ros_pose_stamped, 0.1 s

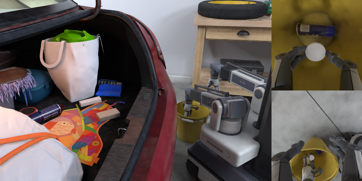R 543 -270 340, -1 -4 -100, -100 -7 2, 68, tips 0 -43 145, 12 41 147, -12 42 147. L 582 -47 162, 1 1 -100, -47 88 0, 47, tips 0 30 145, 12 -34 146, -12 -34 146. Camera -618 1126 1193, 78 -45 -43, -51 -86 -2
right_pose: {position: {x: 0.5428, y: -0.2700, z: 0.3402}, orientation: {x: 0.732, y: -0.681, z: 0.007, w: 0.018}}
right_gripper: {position: 0.0675}
right_thumb: {thumb_x: 0.0000, thumb_y: -0.0429, thumb_z: 0.1452}
right_index: {index_x: 0.0115, index_y: 0.0414, index_z: 0.1466}
right_middle: {middle_x: -0.0115, middle_y: 0.0419, middle_z: 0.1467}
left_pose: {position: {x: 0.5821, y: -0.0469, z: 0.1621}, orientation: {x: -0.241, y: 0.970, z: 0.004, w: 0.007}}
left_gripper: {position: 0.0469}
left_thumb: {thumb_x: 0.0000, thumb_y: 0.0301, thumb_z: 0.1449}
left_index: {index_x: 0.0115, index_y: -0.0340, index_z: 0.1464}
left_middle: {middle_x: -0.0115, middle_y: -0.0336, middle_z: 0.1465}

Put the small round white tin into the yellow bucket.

right_gripper: {position: 0.0686}
right_thumb: {thumb_x: 0.0000, thumb_y: -0.0432, thumb_z: 0.1452}
right_index: {index_x: 0.0115, index_y: 0.0418, index_z: 0.1466}
right_middle: {middle_x: -0.0115, middle_y: 0.0424, middle_z: 0.1466}
left_pose: {position: {x: 0.5886, y: -0.0436, z: 0.1111}, orientation: {x: -0.241, y: 0.970, z: 0.004, w: 0.007}}
left_gripper: {position: 0.0320}
left_thumb: {thumb_x: 0.0000, thumb_y: 0.0148, thumb_z: 0.1407}
left_index: {index_x: 0.0115, index_y: -0.0200, index_z: 0.1440}
left_middle: {middle_x: -0.0115, middle_y: -0.0216, middle_z: 0.1444}
